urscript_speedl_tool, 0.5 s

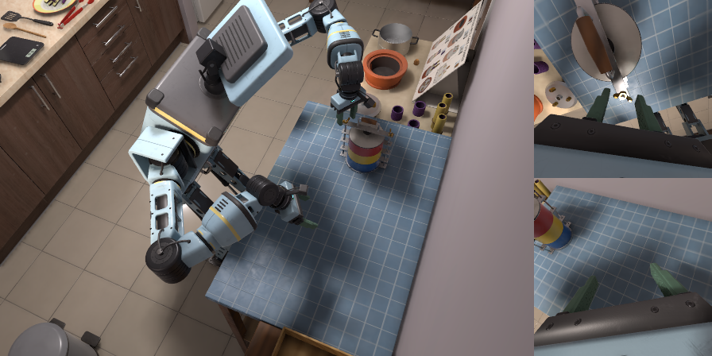R 28 1172 681, 61 78 11, 18 -1 -98, 92. L 178 1172 1049, 0 100 0, -86 0 -52, 44. Base. Camera 1376, -7 82 57, 100 9 0

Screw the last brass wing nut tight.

speedl(in_tool([0.000, 0.000, 0.000, 0.00, 0.00, 0.00]), a=5) # right
rq_move(43) # right
speedl(in_tool([0.020, 0.028, -0.119, 0.11, 0.20, 0.00]), a=5) # left
rq_move(69) # left
set_base([0.000, 0.000, 0.000])
